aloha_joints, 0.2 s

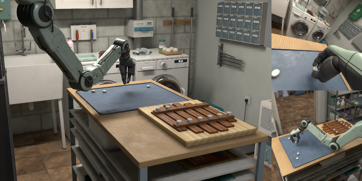R joints -36 31 89 11 -84 -16, 586 443 74, 1 0 -100, 58 81 1, 13, tips 19 39 149, 31 71 150, 8 70 150, -13 49 72. Torso joints 661. Base. Camera 27 -1492 568, 30 92 -27, 95 -31 0
[-0.634, 0.542, 1.548, 0.189, -1.465, -0.278, 0.11, 0.019, 0.039, 0.149, 0.031, 0.071, 0.150, 0.008, 0.070, 0.150, -0.013, 0.049, 0.072, 0.661, 0.000, 0.000, 0.000]

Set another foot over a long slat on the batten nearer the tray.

[-0.556, 0.532, 1.635, 0.234, -1.559, -0.326, 0.00, 0.020, 0.049, 0.145, 0.030, 0.066, 0.148, 0.008, 0.065, 0.147, -0.013, 0.050, 0.069, 0.661, 0.000, 0.000, 0.000]
